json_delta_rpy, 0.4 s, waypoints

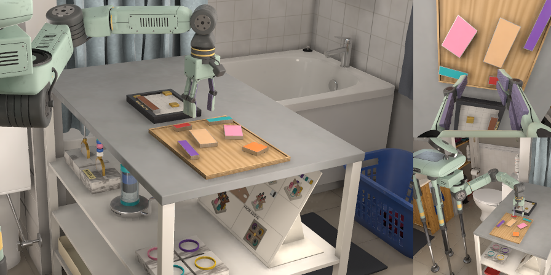R 736 118 73, 0 1 -100, -98 -18 0, 61. Base. Camera -121 -1435 745, 45 80 -39, 88 -48 4

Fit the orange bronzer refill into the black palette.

{"arm": {"position": {"x": 54.1, "y": -160.9, "z": -3.5}, "rotation": {"roll": -0.4, "pitch": -0.2, "yaw": 7.8}}}
